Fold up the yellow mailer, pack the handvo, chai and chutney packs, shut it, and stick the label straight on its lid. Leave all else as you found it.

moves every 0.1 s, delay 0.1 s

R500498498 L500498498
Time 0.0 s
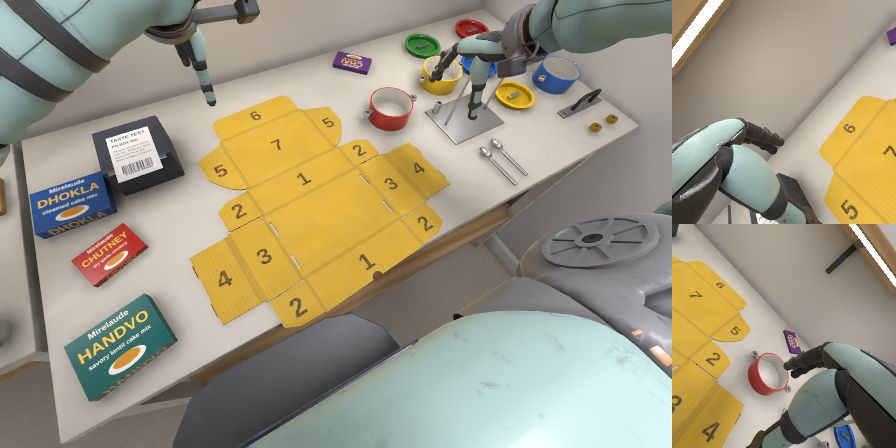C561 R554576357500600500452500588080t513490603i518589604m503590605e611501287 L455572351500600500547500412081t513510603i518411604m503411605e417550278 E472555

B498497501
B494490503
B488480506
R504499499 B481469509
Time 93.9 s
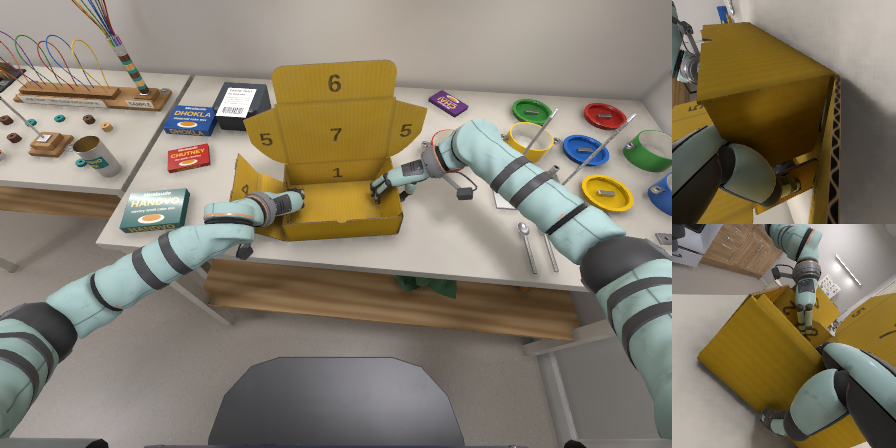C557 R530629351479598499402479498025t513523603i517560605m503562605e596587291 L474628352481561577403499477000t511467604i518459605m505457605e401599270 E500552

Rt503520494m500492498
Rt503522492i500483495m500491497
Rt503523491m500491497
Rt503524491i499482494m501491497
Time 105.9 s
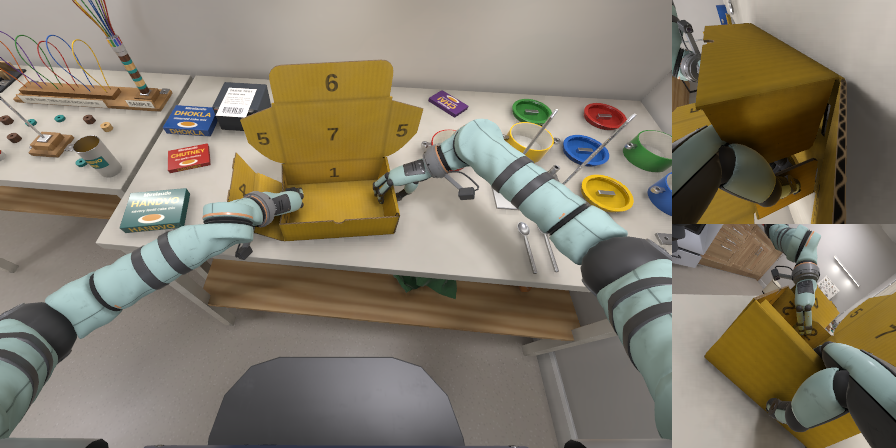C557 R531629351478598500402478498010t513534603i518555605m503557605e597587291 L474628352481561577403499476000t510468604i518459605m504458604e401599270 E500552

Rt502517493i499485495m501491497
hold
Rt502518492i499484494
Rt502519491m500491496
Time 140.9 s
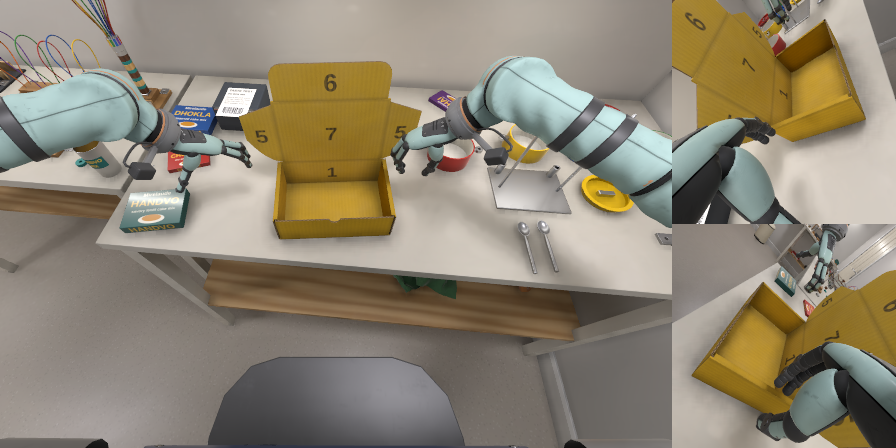C557 R539602349500600505404498529031t513518605i517561605m504561605e613566290 L442604343492600496423491436081t513526595i518396595m503396596e379547277 E500552

R510498495504516508500 L476502500501482499500
R511498495504517509500 L476501499501482499500
R511498495505517509500 L477501498501482499500
R510498494505516508500 L477501499502482499500
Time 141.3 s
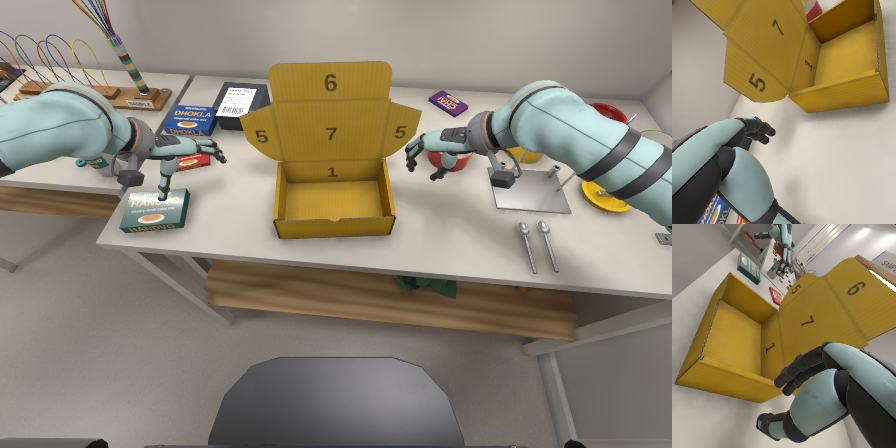C557 R543601347489599513416484552031t513518605i517561605m504561605e621568280 L432605343495600496444493418081t513525595i518396595m503396596e375544270 E500552

R510499494504516508500 L476501499502482499500
R510499495504516509500 L476501499501482499500
R510498495504516509500 L476502498501483499500
R509498495504515507500 L477502499502483500500
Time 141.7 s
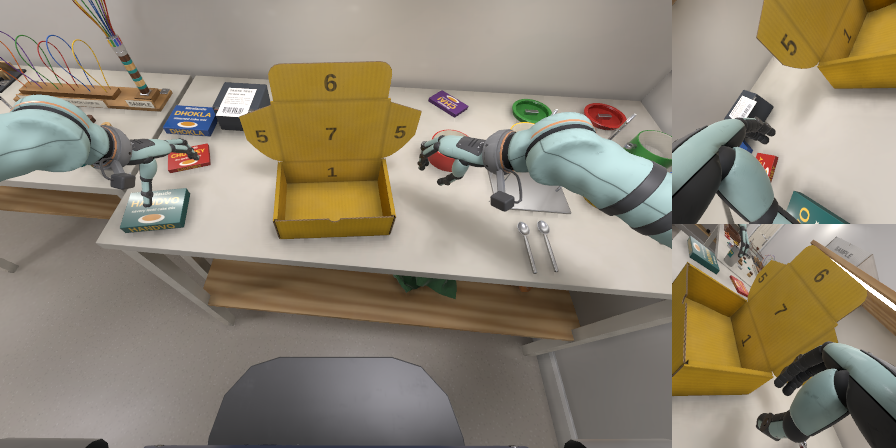C557 R547601346481595523434470569031t513518605i517561605m504561605e625571271 L421606343498600497468496405081t513525595i518396595m503396596e373542264 E500552

R506498496503510504500 L477504499501482500500
L477505499501482499500
L477508498502482499500
R500499500500500500500 L479510498502483499500
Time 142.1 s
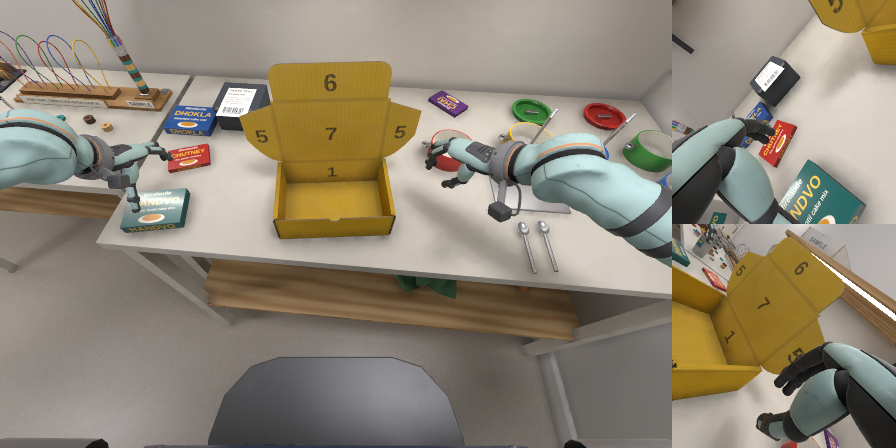C557 R549601345479594527442466574031t513518605i517561605m504561605e626573267 L411609343500600499495499400081t513525595i518396595m503396596e371541261 E500552

R500499499 L482512498501485500500
L483514498501488500500
L484516499
L486516499500498500500
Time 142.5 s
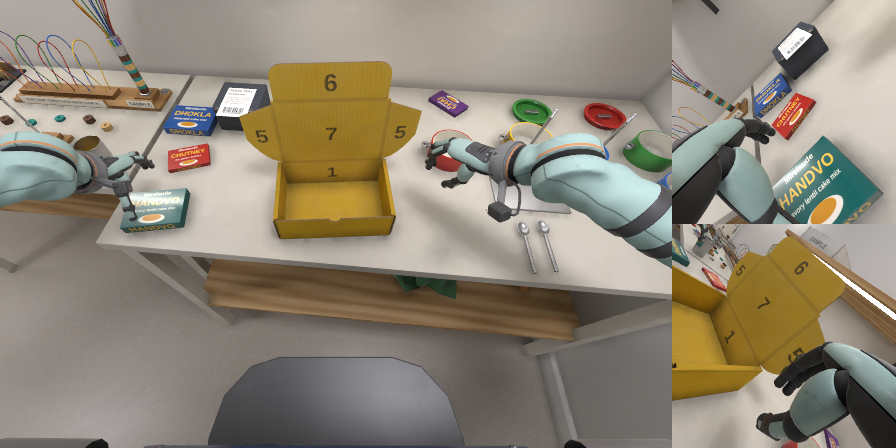C557 R549601345479594527442466574031t513518605i517561605m504561605e626574267 L403615343501600500512500401081t513525595i518396595m503396596e371544259 E500552

L492509498
hold
L500499499
hold
L500501500
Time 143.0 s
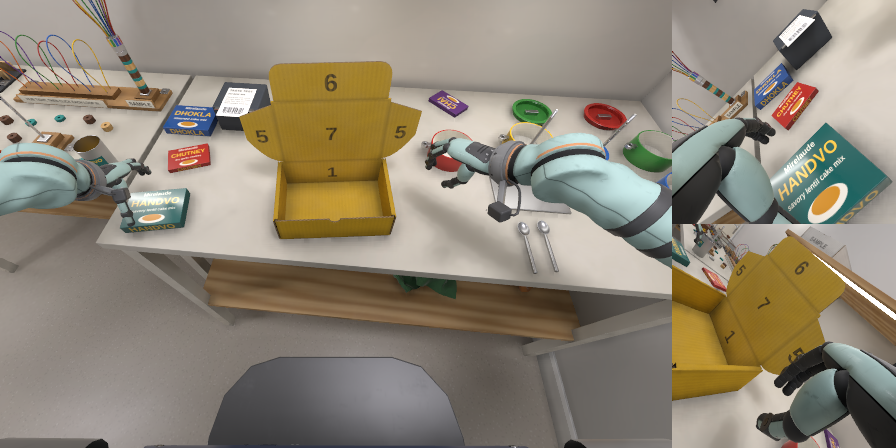C557 R549601345479594527442466574031t513518605i517561605m504561605e626574267 L401618343501600500513500401081t513525595i518396595m503396596e371545259 E500552

L501511503e503506509
L501523506500500501500e504516511
L500524507e504521509
L500519505e504517508
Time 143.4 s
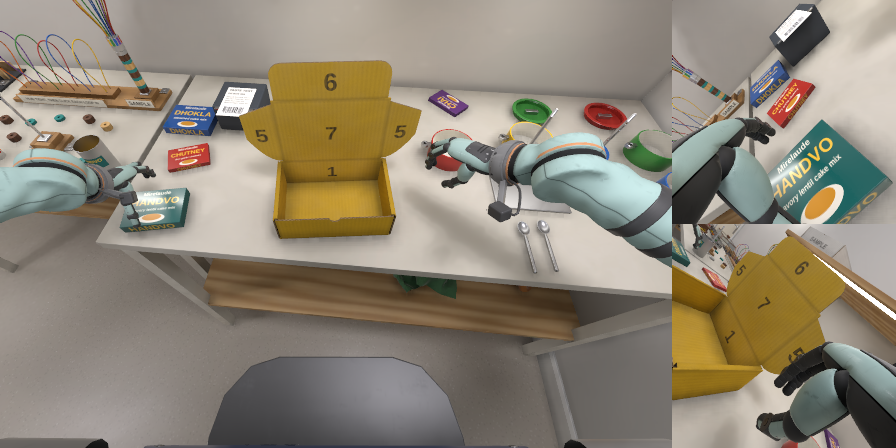C557 R549601345479594527442466574031t513518605i517561605m504561605e626573267 L401625345500600499513499401081t513525595i518396595m503396596e372550262 E500552

L500516502e503512505
L500512500
L500506499
L500501499
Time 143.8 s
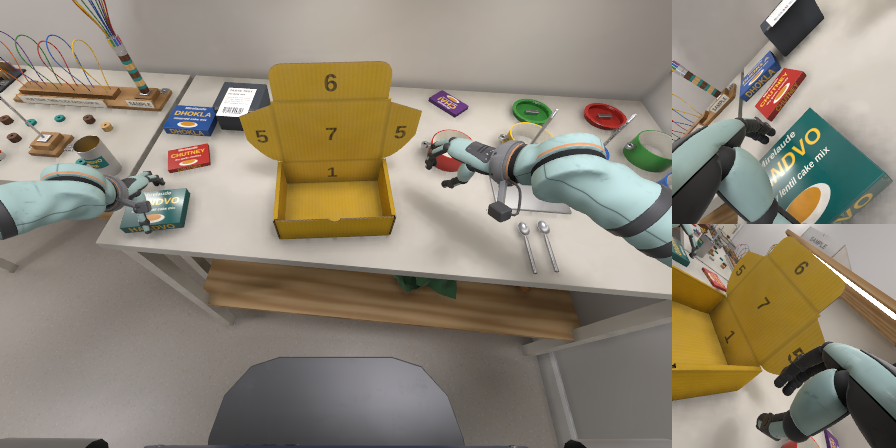C557 R549601345479594527442466574031t513518605i517561605m504561605e626574267 L401632346500600500513500401081t513525595i518396595m503396596e373554264 E500552

hold
hold
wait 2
L501497498
hold
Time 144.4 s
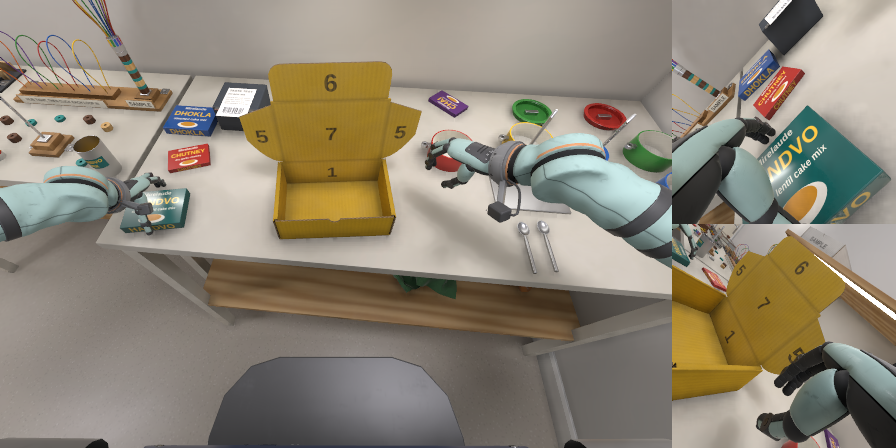C557 R549601345479594527442466574031t513518605i517561605m504561605e626574267 L401632346500600500513500401081t513525595i518396595m503396596e373554264 E500552

L501498498
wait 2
Lt500498501i500501501m500502502
Lt500495503i500504503m500505503
Lm500505503
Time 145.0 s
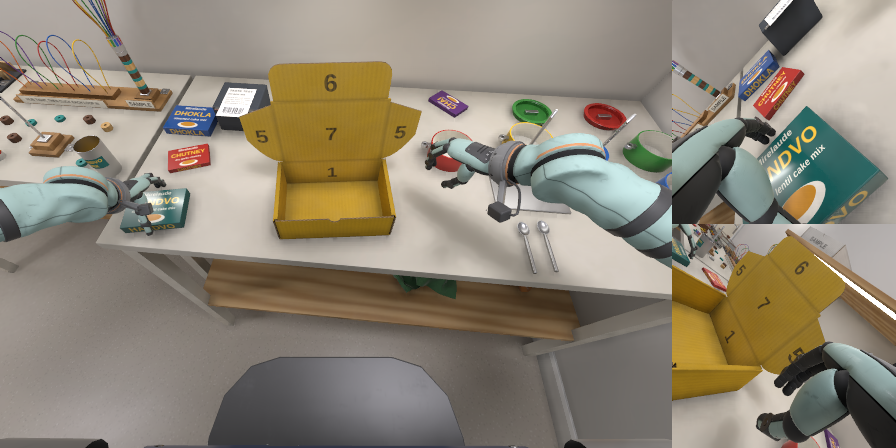C557 R549601345479594527442466574031t513518605i517561605m504561605e626574267 L401632345500600500513500401081t513525595i518397595m503397597e373554264 E500552

Li500504503m500505503
Li500504503m500505503
Lt500499501i500504503m500504503
Lt500498501i500505503m500504503
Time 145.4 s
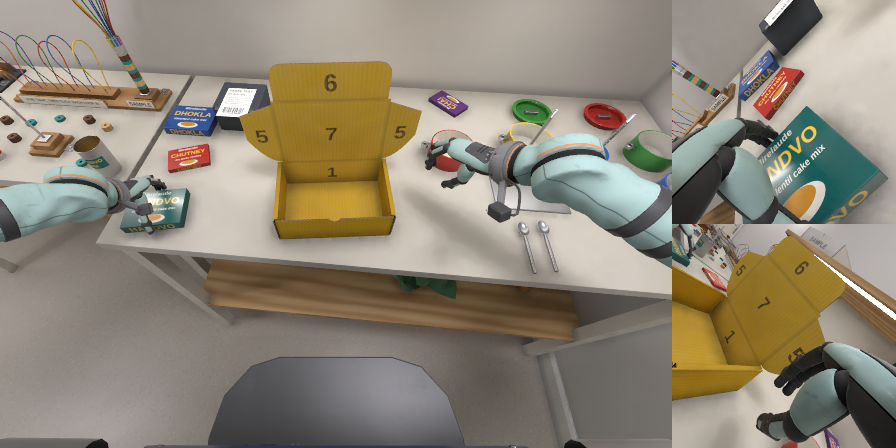C557 R549601345479594527442466574031t513518605i517561605m504561605e626574267 L401632345500600500513500401081t513520598i518402599m503404601e373554264 E500552

Lt500497502i500506503m500505503
Lt500497502i500506503m500505503
Lt500497502i500505503m500506502
Lt500497502i500500501m500505501
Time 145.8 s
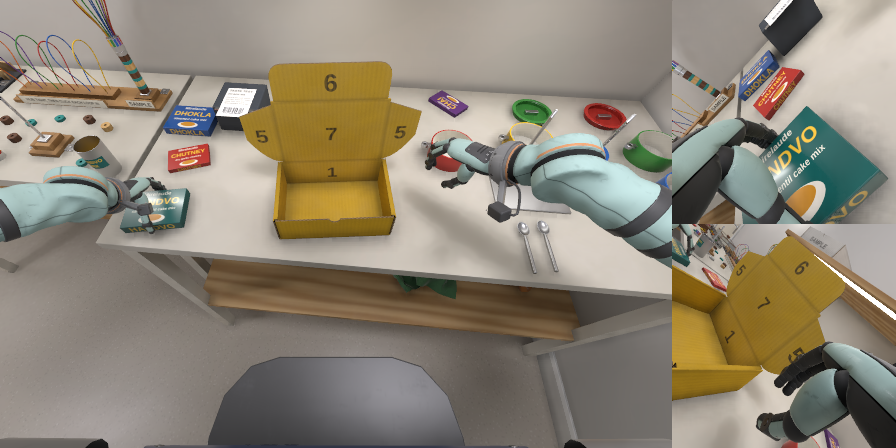C557 R549601345479594527442466574031t513518605i517561605m504561605e626574267 L401632346500600500513500401081t513517600i518407602m504409605e373554264 E500552

L500499499t500501499i500499499m500505500
Lt500496501i500504501m500499500
Lt500491503i500508503m500500501
Lt500487504i500510503m500501500
Lt500487504m500504501
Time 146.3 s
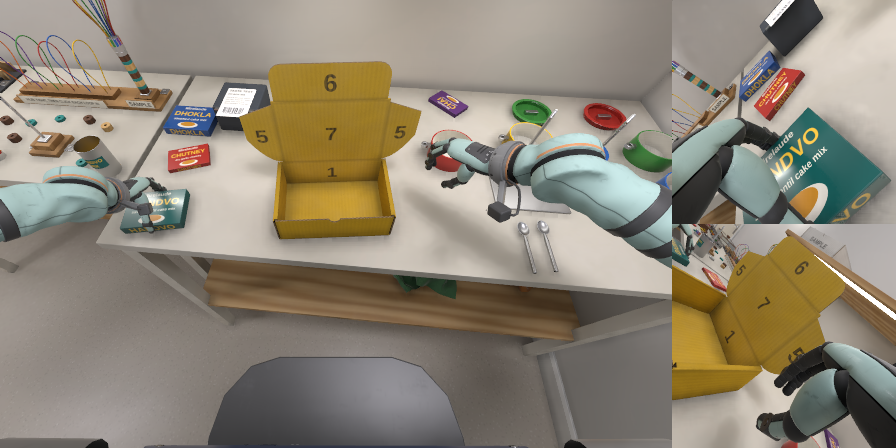C557 R549601345479594527442466574031t513518605i517561605m504561605e626574267 L401632346500600500513500401081t513516600i518408603m504411605e373554264 E500552

hold
Lt499492502i500507502m500502500
Lt499491502i500508502m500502500
hold
Lt499490503i500509503m500503501
L500498499
L500481496
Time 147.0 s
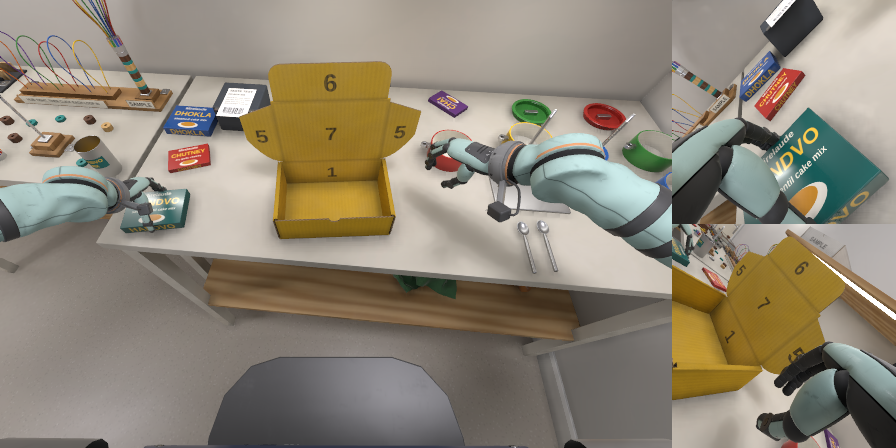C557 R549601346479594527442466574031t513518605i517561605m504561605e626574268 L401632346500600500513500401081t513515601i518408603m504411605e373554264 E500552

L501460493
L502447493
L504445494t500491502i500504501m500505500
L516452497
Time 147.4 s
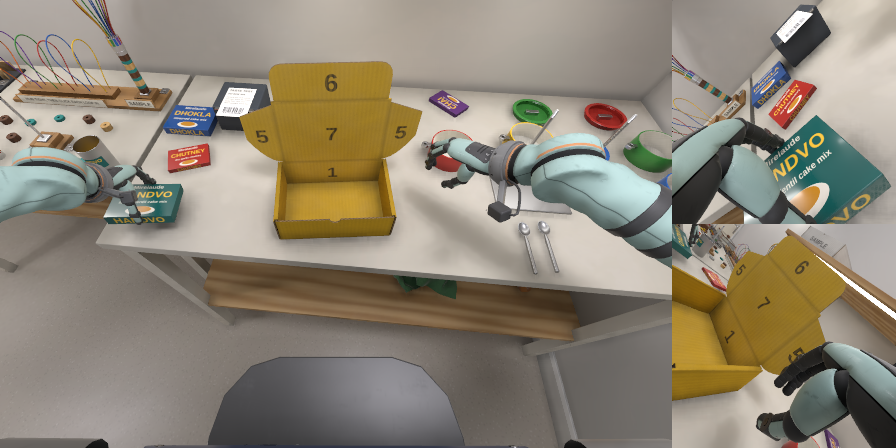C557 R549601345479594527442466574031t513518605i517561605m504561605e626574267 L401615343500600500513500401081t512513602i518413605m503410606e371541259 E500552

L531464499t500490503i500505501m500508500
L543479499500501500500t500489503i500507500m500508499
L544491499500502500500t500493500i500497498m500502499
L526496499t500499499i500494498m500504500
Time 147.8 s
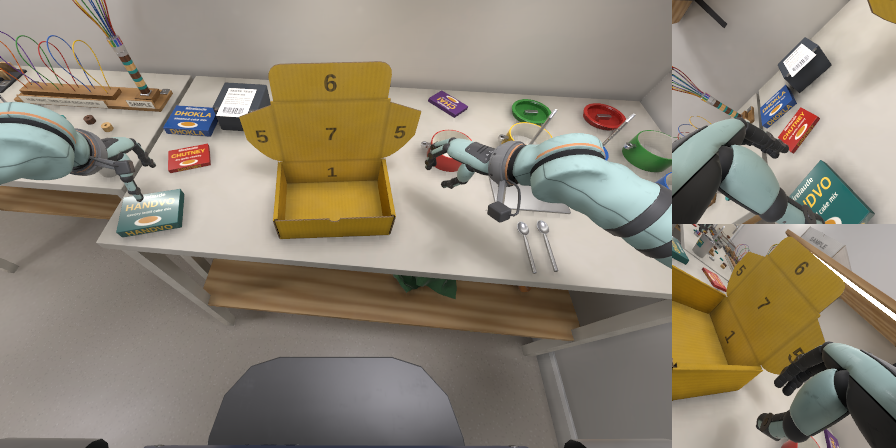C557 R549601346479594527442466574031t513518605i517561605m504561605e626574267 L416603343500600500512500401064t512500606i517425608m504421605e373541265 E500552

L508498499t500502498i500492497m500505500
Lt500498499i500495498
Lt500495500i500496498m500505500
Lt500494500i500494498m500505500
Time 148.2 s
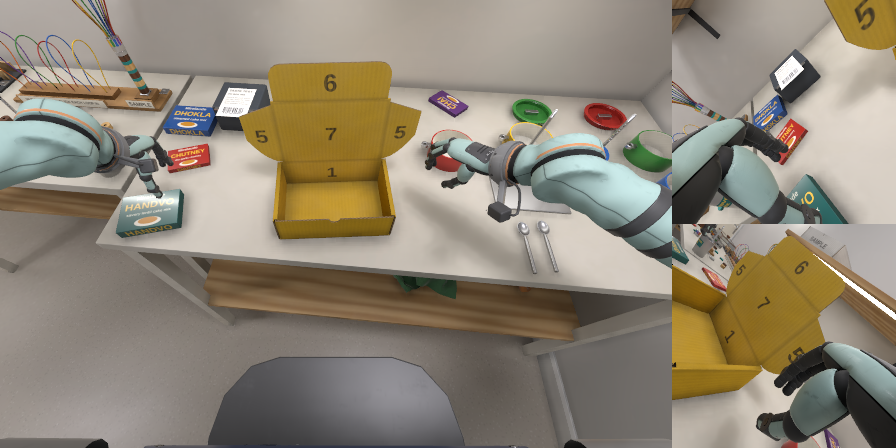C557 R549601345479594527442466574031t513518605i517561605m504561605e626574267 L420602343500600500511500401062t513498604i517421607m504425605e373542266 E500552

Lt500494500i501492498m500505500
Lt500495500m500505500
Lt500495500m500505500
Lt500495500m500505500
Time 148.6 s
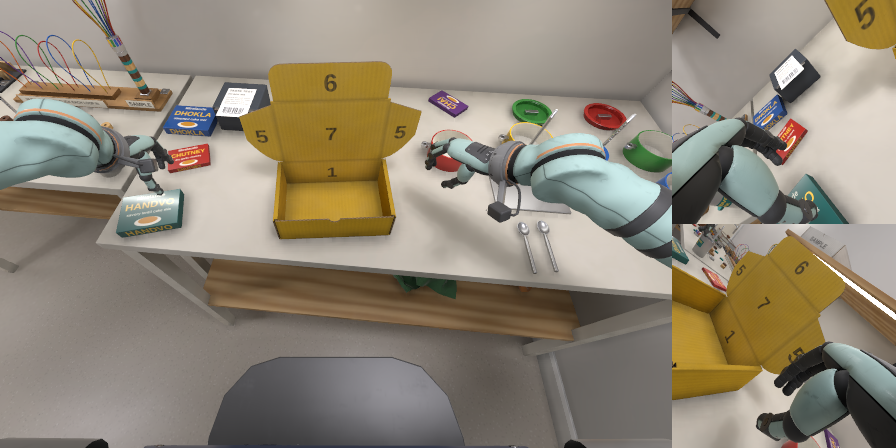C557 R549601345479594527442466574031t513518605i517561605m504561605e626574267 L420602343500600500511500401056t513491604i518414605m504431605e373542265 E500552

Lt500495500m500505500
Lm500505500
Lt500497500m500505500
Lt500497500m500505500
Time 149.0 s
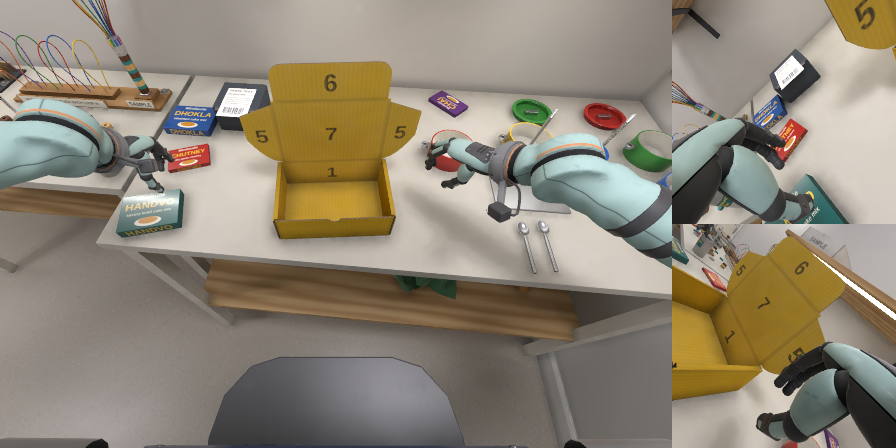C557 R549601345479594527442466574031t513518605i517561605m504561605e626574267 L420602343500600500511500401049t513486604i518413605m504437605e373542266 E500552

Lm500505500
Lt500497500m500505500
Lm500505500
Lt500497500m500505500
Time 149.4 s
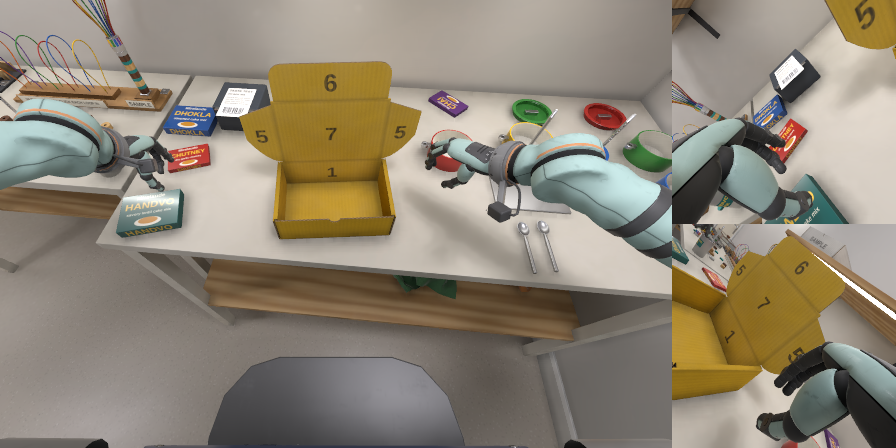C557 R549601345479594527442466574031t513518605i517561605m504561605e626574267 L420602343500600500511500401043t513484604i518413605m504443605e373542265 E500552

Lm500505500
Lt500497500m500505500
Lm500505500
Lt500497500m500505500
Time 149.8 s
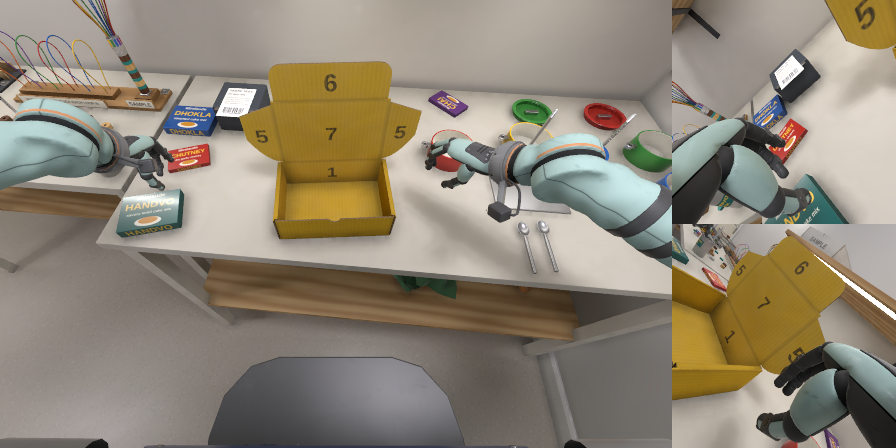C557 R549601345479594527442466574031t513518605i517561605m504561605e626574267 L420602343500600500511500401037t513481604i518413605m504449605e373542265 E500552

Lm500505500
Lt500497500m500505500
Lm500505500
Lt499497500m500504500
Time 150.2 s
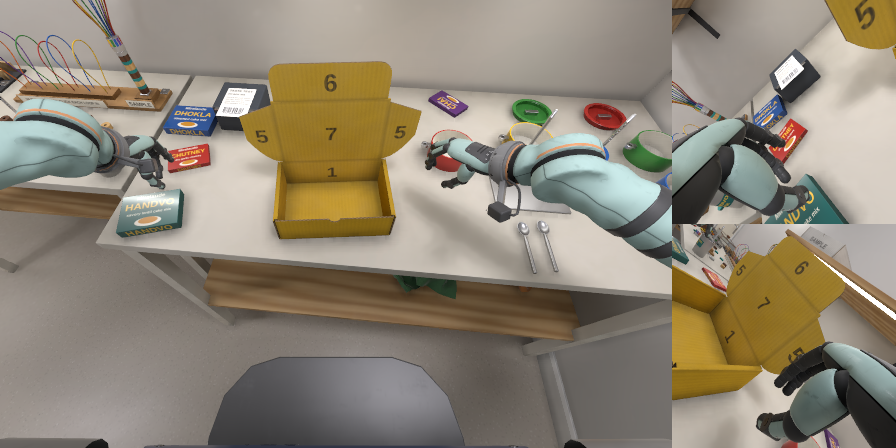C557 R549601345479594527442466574031t513518605i517561605m504561605e626574267 L420602343500600500511500401031t513478604i518413605m504455606e373542265 E500552

Lt499497500
Lt500497500
Lt500497500
Lt500497500
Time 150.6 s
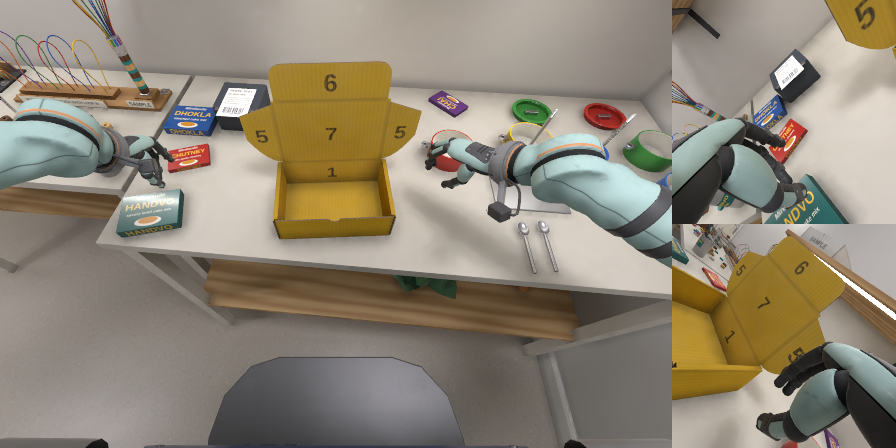C557 R549601345479594527442466574031t513518605i517561605m504561605e626574267 L420602343500600500511500401026t513474604i518413605m504458606e373542265 E500552

Lt500497500
Lt500497500
Lt500497500
Lt500497500
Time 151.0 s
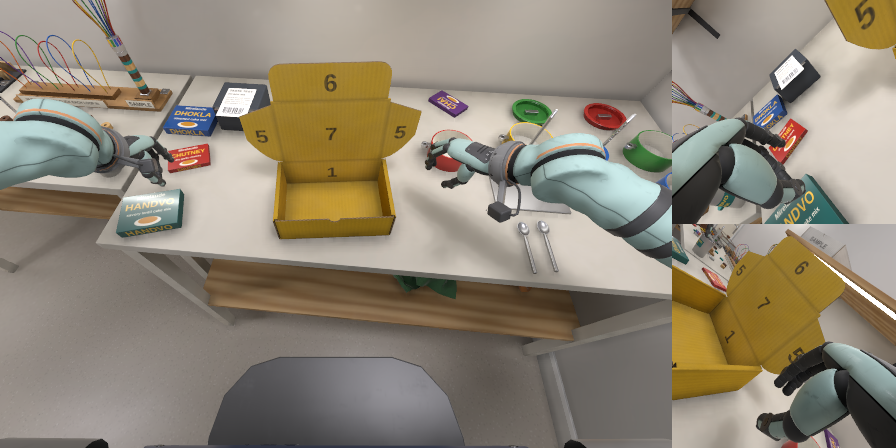C557 R549601345479594527442466574031t513518605i517561605m504561605e626574267 L420602343500600500511500401023t513471604i518413605m504458606e373542265 E500552

Lt500497500
Lt500497500
Lt500497500
Lt500497500
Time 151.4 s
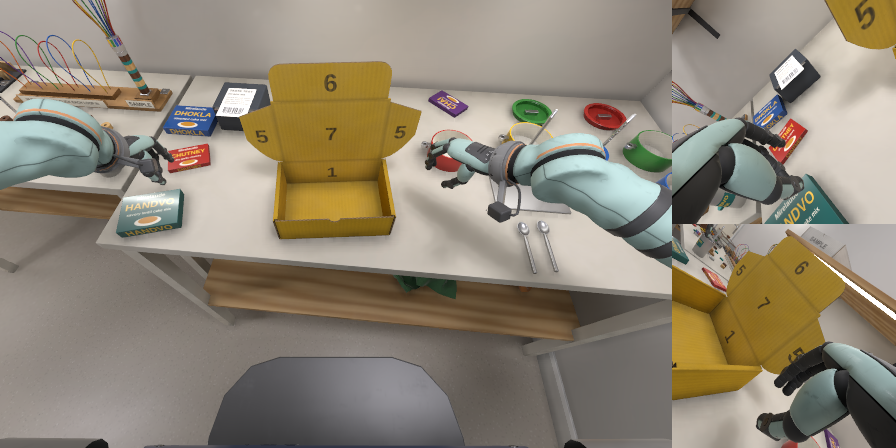C557 R549601345479594527442466574031t513518605i517561605m504561605e626574267 L420602343500600500511500401019t513468604i518413605m504458606e373542265 E500552

Lt500497500
Lt500496500
Lt500498499i500502500m500501499
Lt500494497i499505501m500503498
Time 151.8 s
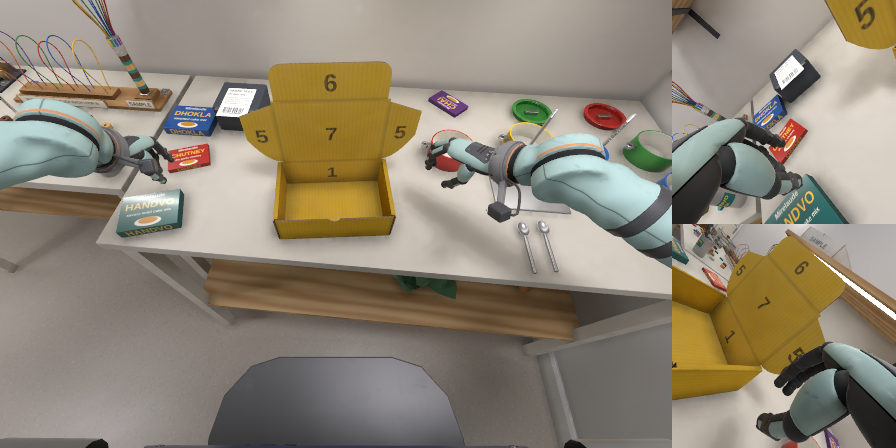C557 R549601345479594527442466574031t513518605i517561605m504561605e626574267 L420602343500600500511500401017t513465605i518413605m504458606e373542265 E500552

Lt499499500i500504500m499500500
Li500504500
Lt499500501i500503499
Li500504500
Li500504500m501500500
